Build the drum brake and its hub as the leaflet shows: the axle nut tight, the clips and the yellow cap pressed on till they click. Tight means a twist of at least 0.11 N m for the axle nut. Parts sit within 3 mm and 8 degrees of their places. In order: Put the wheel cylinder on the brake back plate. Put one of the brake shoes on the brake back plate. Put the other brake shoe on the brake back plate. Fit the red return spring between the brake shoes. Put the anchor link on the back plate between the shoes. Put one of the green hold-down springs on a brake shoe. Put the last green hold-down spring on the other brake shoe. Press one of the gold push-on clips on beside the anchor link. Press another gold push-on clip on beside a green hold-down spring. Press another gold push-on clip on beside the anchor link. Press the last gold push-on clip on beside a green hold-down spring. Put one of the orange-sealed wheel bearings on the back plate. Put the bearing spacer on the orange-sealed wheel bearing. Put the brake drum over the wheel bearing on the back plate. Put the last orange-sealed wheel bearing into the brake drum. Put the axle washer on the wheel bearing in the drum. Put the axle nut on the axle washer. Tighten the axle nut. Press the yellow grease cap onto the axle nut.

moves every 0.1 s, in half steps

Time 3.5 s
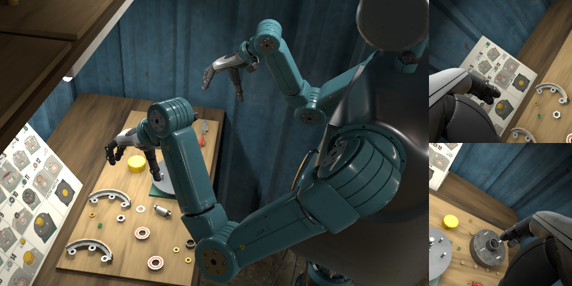C539 R518660502500600500412500547096t515488623i521606624m504606625e586667499 L467666422500600500589500453096t515512623i521394624m504394625e519667369

hold
B502496500
B505486500
B510474500
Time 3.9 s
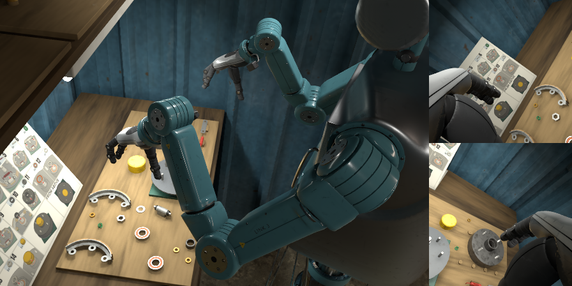C539 R519660505500600501411500547096t515488623i521606624m504606625e586667502 L468666425500600500589500453096t515512623i521394624m504394625e519667371

B515462500
B519452500
B521446500
B522445500
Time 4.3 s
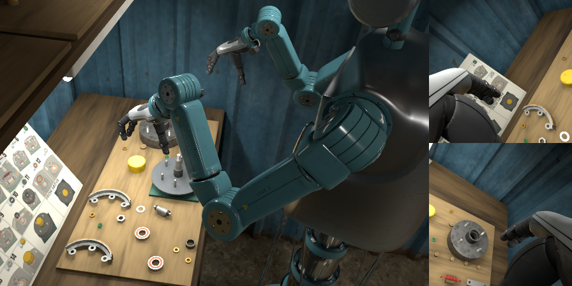C539 R521660529500600500412500547096t515488623i521606624m504606625e588667523 L470666449500600500589500453096t515512623i521394624m504394625e522667392

B521447500
B519453500
B516461500
B511472500
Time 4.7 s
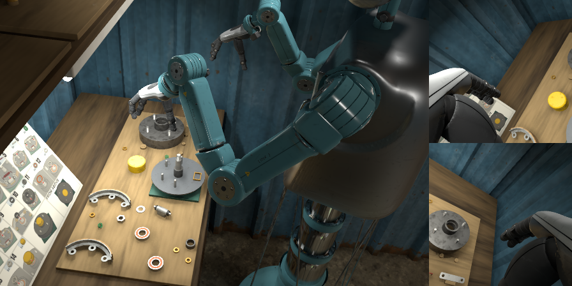C539 R523660551500600500411500547096t515488623i521606624m504606625e591667546 L473666471500600500589500453096t515512623i521394624m504394625e524667415

B506485500
B502496496
B499500485
B498500469
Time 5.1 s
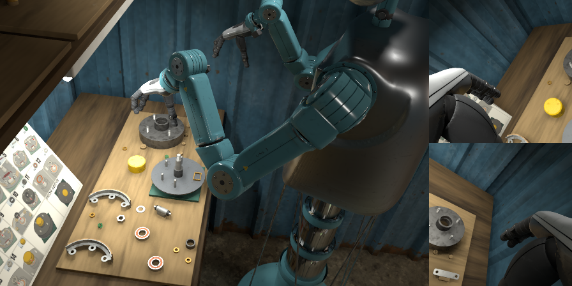C539 R527660555500600500413500549096t515488623i521606624m504606625e593667551 L473666477500600500587500451096t515512623i521394624m504394625e524667421

B499500454
B499499443
B499498436
B498498434
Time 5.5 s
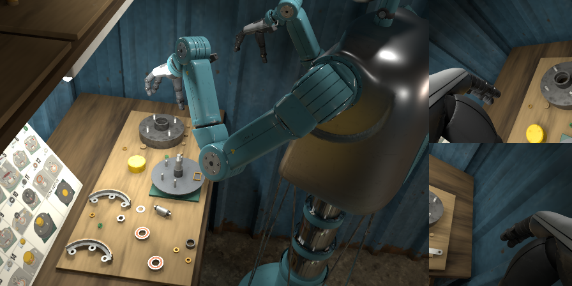C539 R545660568500600500423500564096t515488623i521606624m504606625e608667551 L479666501500600500577500436096t515512623i521394624m504394625e519667435

B498499438
B499499447
B499499460
B499499476
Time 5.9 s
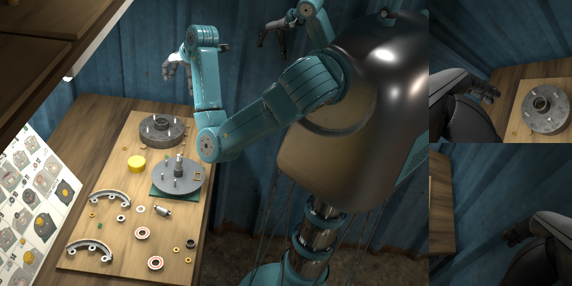C539 R563660576500600500434500575096t515488623i521606624m504606625e624667549 L487666519500600500566500425096t515512623i521394624m504394625e516667450

hold
hold
hold
hold
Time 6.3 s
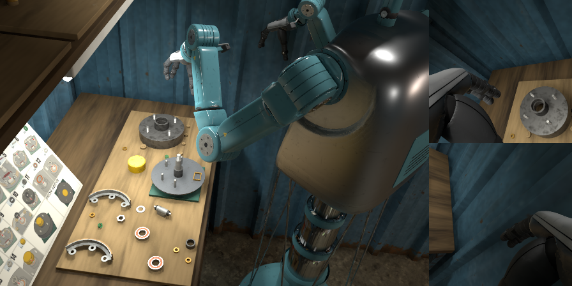C539 R563660576500600500434500575096t515488623i521606624m504606625e625667549 L487666519500600500566500425096t515512623i521394624m504394625e516667451

hold
hold
R500506500 L500506500
R500520500e502518504 L500520500e500520500
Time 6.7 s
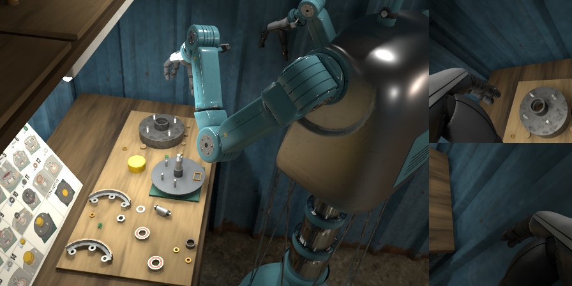C539 R563661576500600500434500575096t515488623i521606624m504606625e625667549 L487666519500600500566500425096t515512623i521394624m504394625e516667451

R500538500e505534509 L500538500e498538502
R500550500e510542515 L500552500e500550500
R498552502e516542516 L498554502e502550498
R500548500e514540517 L500548500e500546500
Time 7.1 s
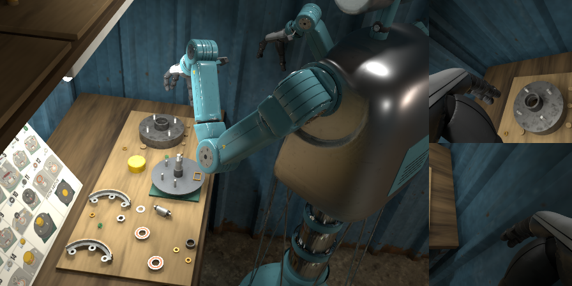C539 R563672576500600500434500575096t515488623i521606624m504606625e628675551 L487677520500600500566500425096t515512623i521394624m504394625e516677450

R500542500e508536517 L500542500e496544502
R500540500e506536517 L500540500e496544504
R500540500e506536519 L500540500e496544504
R500532500e500532520 L500530500e493540509
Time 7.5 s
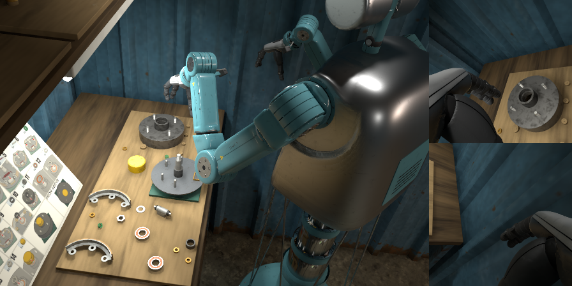C539 R563680576500600500434500575096t515488623i521606624m504606625e630683555 L487685519500600500566500425096t515512623i521394624m504394625e516687451

R500516500e496520517 L500514500e493526509
hold
hold
hold
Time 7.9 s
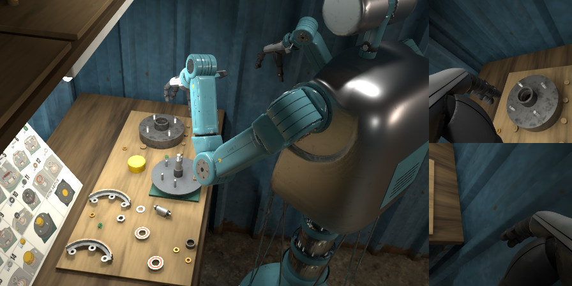C539 R563681576500600500434500575096t515488623i521606624m504606625e629686557 L487687519500600500566500425096t515512623i521394624m504394625e515690452

hold
L498506482500510500500t500499500i500501500m500501500
L496510460500520500500t500494501i500506501m500507500
L490516427500536500500t500489501i500511501m500512500
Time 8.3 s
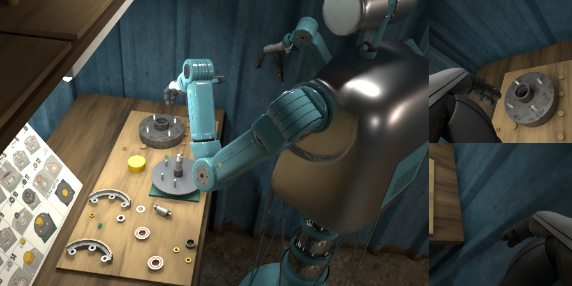C539 R563682576500600500434500575096t515488623i521606624m504606625e629686557 L487688514500600500558500418094t515508624i521399625m504398625e515691448

L489522401500550500500t500485501i500514501m500512500
L487526385500558500500t500487500i500512500m500512500e482496361
L487526381500562498500t500488500i500511500m500512500
L487524381500562498500t500488500i500511500m500512500
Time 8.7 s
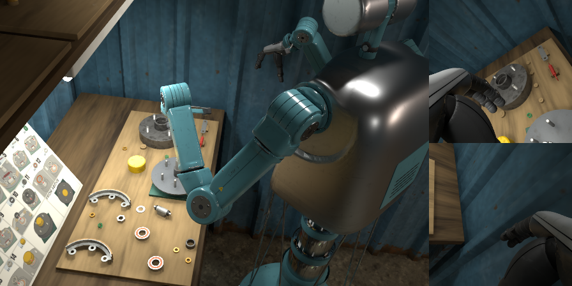C539 R563682576500600500434500575096t515488623i521606624m504606625e629686557 L484693493500600500524500403065t515493624i521413626m504412625e512691421

L487526381500562500500t500487500i500511500m500512500
L487528381498562500500t500489500i500512500m500512500e506462391
L485532383498560498500t500499500i500502500m500501500
L486550393498554498500t501489498i500509498m500504499e512466426
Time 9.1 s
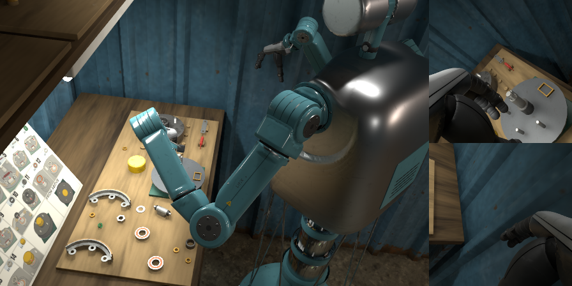C539 R563682576500600500434500575096t515488623i521606624m504606625e629686557 L481700465500600501474500403042t515481624i521426626m504424625e514685399

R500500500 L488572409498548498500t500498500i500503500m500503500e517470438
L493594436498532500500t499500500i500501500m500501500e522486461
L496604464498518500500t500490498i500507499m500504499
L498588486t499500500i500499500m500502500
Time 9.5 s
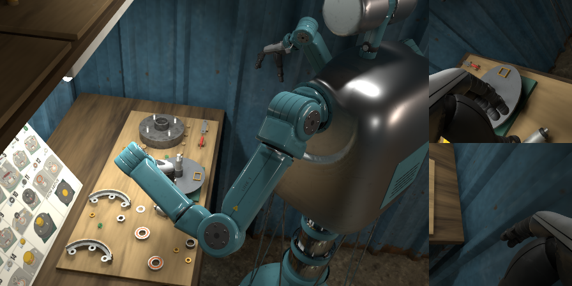C539 R563682576500600500434500575096t515488623i521606624m504606625e629686557 L479720453500600500454500411028t515473623i521433625m504428625e519682390

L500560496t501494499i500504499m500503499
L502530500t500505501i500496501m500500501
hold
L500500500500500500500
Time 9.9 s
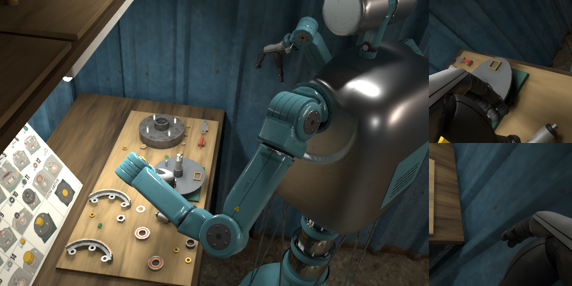C539 R563682576500600500434500575096t515488623i521606624m504606625e629686557 L479725453500600500454500411032t515476624i521429625m504429625e521684391

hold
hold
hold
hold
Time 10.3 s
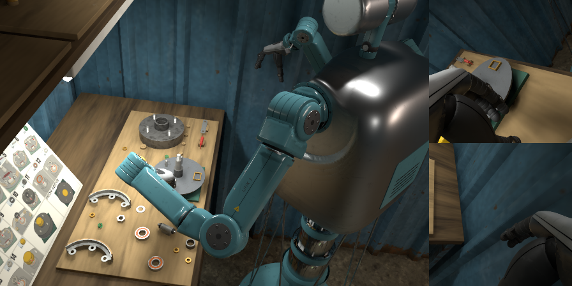C539 R563682576500600500434500575096t515488623i521606624m504606625e629686557 L479725453500600500454500411033t515477624i521429626m504429626e521684391

L503500488
L507500473500498500500
L515500454500496500500
L522498441500494500500
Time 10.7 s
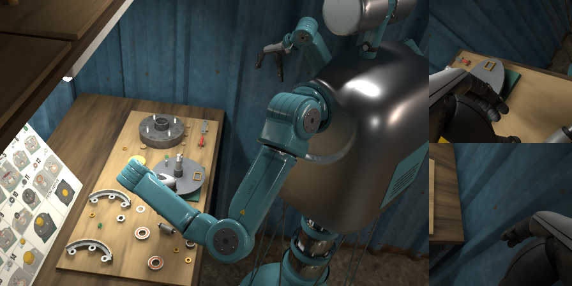C539 R563682576500600500434500575096t515488623i521606624m504606625e629686557 L481725445500600500456500410033t515477624i521429626m504429626e524683387

L518500448500494500500
L512500464
L504500481
hold
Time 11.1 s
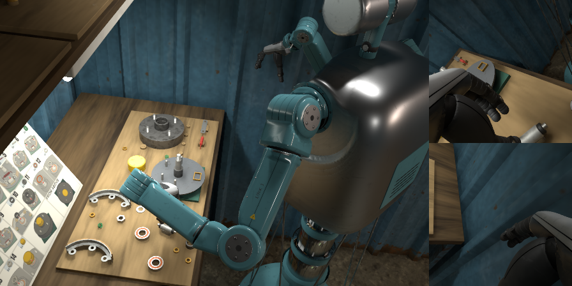C539 R563682576500600500434500575096t515488623i521606624m504606625e629686557 L484725439500600500458500409033t515477624i521429626m504429626e530682383

hold
hold
L503500492
L506500483500502500500
L505500487
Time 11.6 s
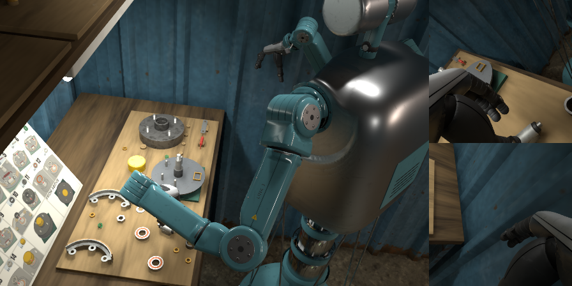C539 R563682576500600500434500575096t515488623i521606624m504606625e629686557 L484725437500600500457500410033t515477624i521429626m504429626e531681382

hold
hold
L500514500
L500530500
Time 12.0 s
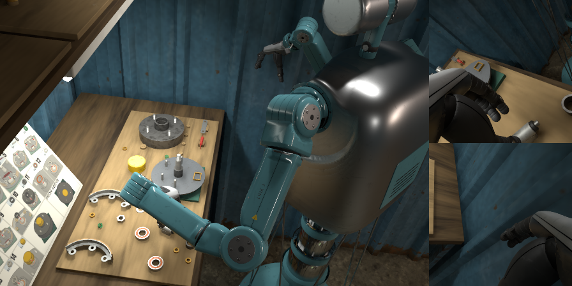C539 R563682576500600500434500575096t515488623i521606624m504606625e629686557 L484727437500600500457500410033t515477624i521429626m504429626e531681382

L500544500
L500548500
L500538500
L500522500
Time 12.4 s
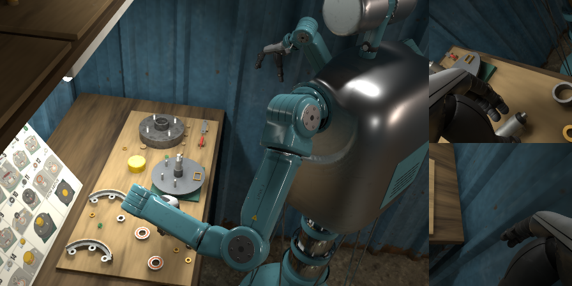C539 R563682576500600500434500575096t515488623i521606624m504606625e629686557 L484735437500600500457500410033t515477624i521429626m504429626e532683383

L500510500
hold
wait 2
Lt500495500i500506500m500505500
hold
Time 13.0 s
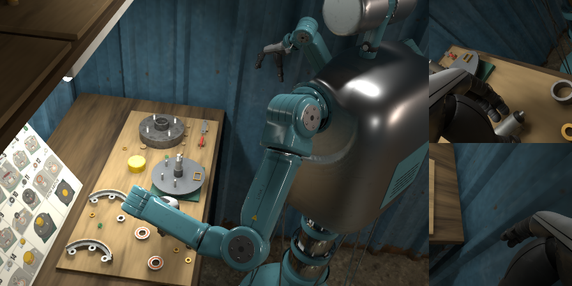C539 R563682576500600500434500575096t515488623i521606624m504606625e629686557 L484736437500600500457500410028t515475624i521432626m504431626e532684384

Li500506500m500506500
Lt500496500i500506500m500506500
Li500506500m500506500
Lt500496501i500506500m500506500
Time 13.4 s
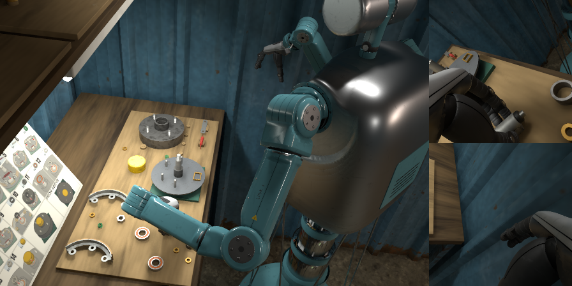C539 R563682576500600500434500575096t515488623i521606624m504606625e629686557 L484736437500600500457500410017t515471624i521439626m504439626e532684384

Lt500496500i500506500m500506500
Lt500499499i500502499m500501499
Lt500493498i500505498m500502499
Lt501487496i499508497m500503498
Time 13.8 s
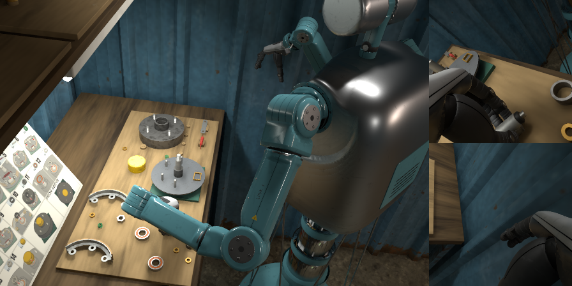C539 R563682576500600500434500575096t515488623i521606624m504606625e629686557 L484736437500600500457500410014t515470624i521441626m504440626e532684384

Lt501483495i499510497m500505498
Li499510496
Li499511496m500506497
hold
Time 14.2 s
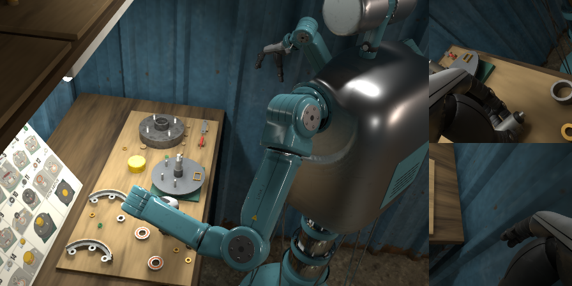C539 R563682576500600500434500575096t515488623i521606624m504606625e629686557 L484736437500600500457500410013t515469624i521442625m504441625e532684384

Lt502484495
hold
hold
L500480500
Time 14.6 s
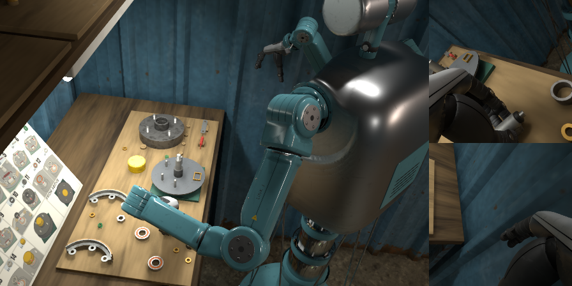C539 R563682576500600500434500575096t515488623i521606624m504606625e629686557 L484736437500600500457500410013t515469624i520442625m504441625e532684384

L502462504500504500500
L511454523502518502500
L520456548502534504500
L529464577502552504500e449500530
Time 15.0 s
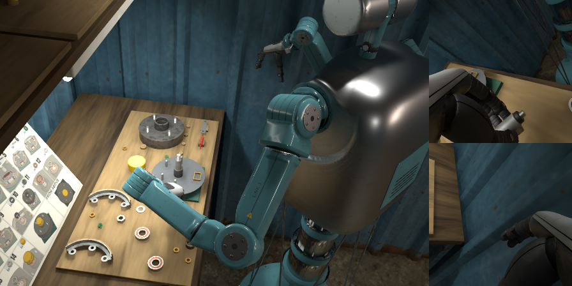C539 R563682576500600500434500575096t515488623i521606624m504606625e629686557 L487727444498600501442500419013t515469624i520442625m504441625e528682383

L537474596505566506500e435504548
L542480604505574508500
L542480604503574508500e415490566
L542478604503574510500e412482578
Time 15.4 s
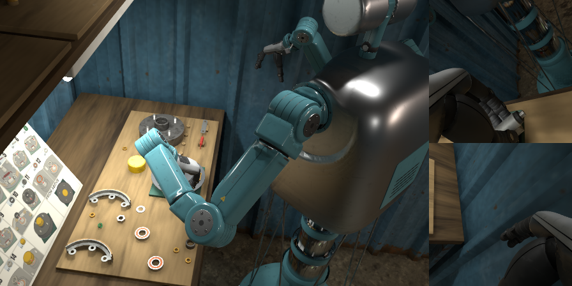C539 R563682576500600500434500575096t515488623i521606624m504606625e629686557 L496722466494600505408496460013t515469624i520442625m504441625e513682396

L542480602503572510500e418480592
L539484594501566510500e430478596
L533492581501558508500e446478593
L520508552500538504500e469484562
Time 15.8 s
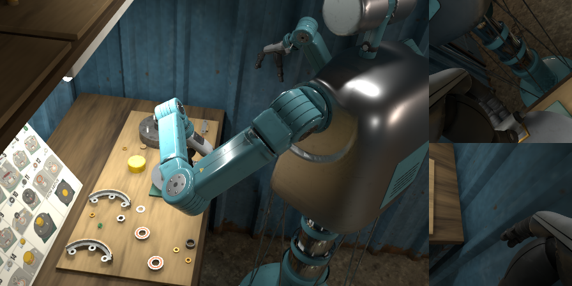C539 R563682576500600500434500575096t515488623i521606624m504606625e629686557 L504720485490599509401490506013t515469624i520442625m504441625e498677416

L509524525502518502500e489496527
L503520508
hold
hold
hold
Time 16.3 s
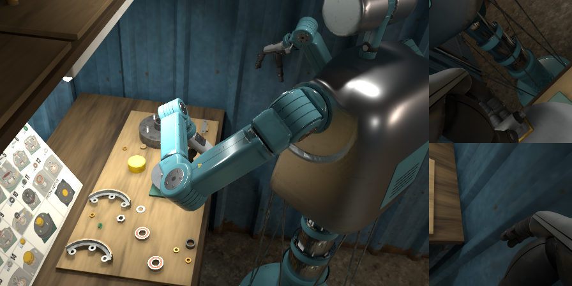C539 R563682576500600500434500575096t515488623i521606624m504606625e629686557 L504723486490599510401489510013t515469624i520442625m504441625e497677419

L502502500498500500500
L502508500
L500510502496500500500
L500512502496502500500
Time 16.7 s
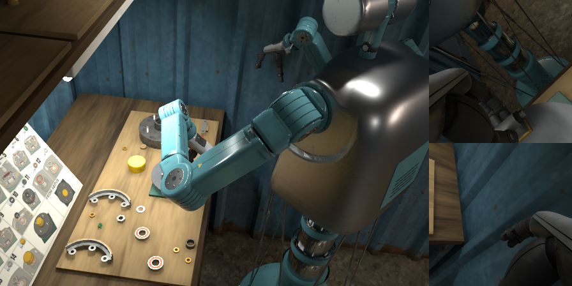C539 R563682576500600500434500575096t515488623i521606624m504606625e629686557 L504724486490599509401489510013t515469624i520442625m504441625e497677420

L502510500496502500500
L502510500
L500510500
L502506498
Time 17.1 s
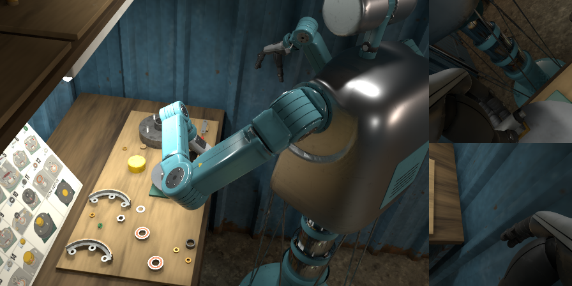C539 R563682576500600500434500575096t515488623i521606624m504606625e629686557 L505726486490599507401490511013t515469624i520442625m504441625e497678421

L504502496
L504504496
L504502496500498500500t501484495i500511496m501504499
L502502498496494496500
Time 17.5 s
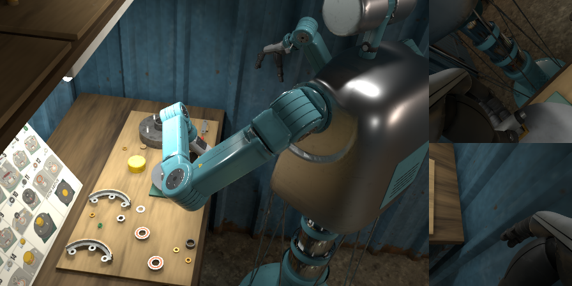C539 R563682576500600500434500575096t515488623i521606624m504606625e629686557 L505727486490599507401489511013t515469624i520442625m504441625e497678420

L500504500491494491500
L500504504489506489500
L500504504491514491500e492496533
L498506502491506491500
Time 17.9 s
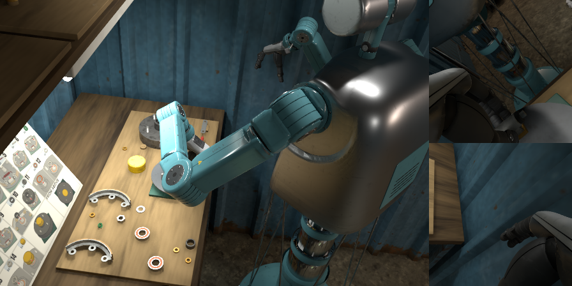C539 R563682576500600500434500575096t515488623i521606624m504606625e629686557 L505728486496600500401496513013t515470624i521442625m504442625e497678425

L498504502493496493500e491490513
L498504502
hold
hold
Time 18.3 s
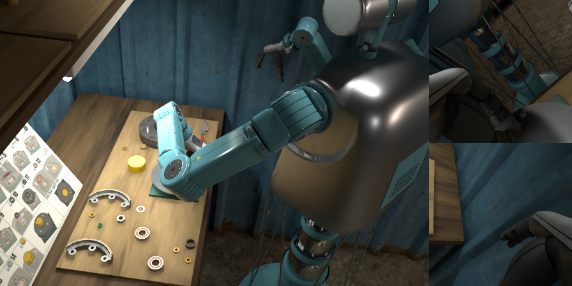C539 R563682576500600500434500575096t515488623i521606624m504606625e629686557 L504728486499600497401499511013t515469624i521442625m505441625e496677426

Lt501485496i500510497
L498504500t500493498i500505498m500502499
Lt500501500i499500500m500499500
Li499499500
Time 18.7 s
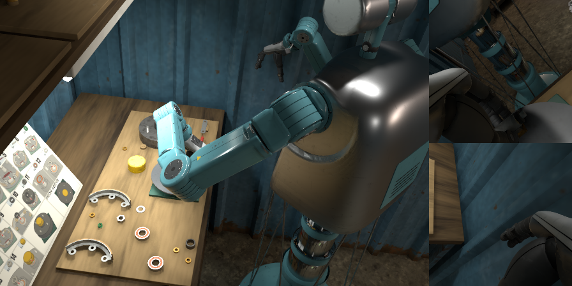C539 R563682576500600500434500575096t515488623i521606624m504606625e629686557 L504728486499600497401500512014t515470624i521442625m505441625e496677426

Lt500501500i500498500m500498500
Lt500502500i500498500m500498500
Lt500503500i500497500m500497500
Lt500505500i500492500m500493500
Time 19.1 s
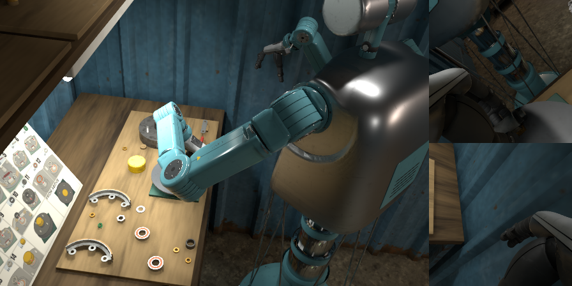C539 R563682576500600500434500575096t515488623i521606624m504606625e629686557 L504728486499600497401499512019t515473624i521439626m504438625e496677427

Lt500502500i500493500
Li500496500
Lt500499500
hold
hold
